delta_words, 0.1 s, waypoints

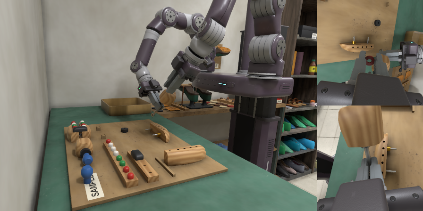R 9 174 858, 46 71 -54, -76 0 -65, 7. L 42 76 720, -49 78 39, -28 -57 77, 19. Base. Camera 298, 1 19 98, 100 -3 0

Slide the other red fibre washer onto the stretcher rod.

R right 0 tipaway 0 close 7 L right 43 up 28 away 23 tipaway 5 ccw 2 tipleft 1 close 19 B500500500
